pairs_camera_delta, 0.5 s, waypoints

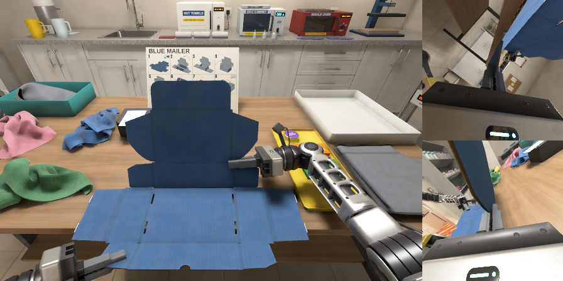R 59 63 558, -99 10 4, 1 -27 96, 3. L -190 246 421, 84 -9 53, 0 -99 -17, 2. Base. Camera 1271, 0 -80 -59

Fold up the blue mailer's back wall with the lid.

R: position x=-1 y=+14 z=+10 rotation rx=+2.0 ry=-0.5 rz=+0.1 grip=-3 | L: position x=+0 y=-32 z=+4 rotation rx=-34.8 ry=+0.0 rz=-0.2 grip=-2 | base forward=+0 left=+0 turn_left=+0.0
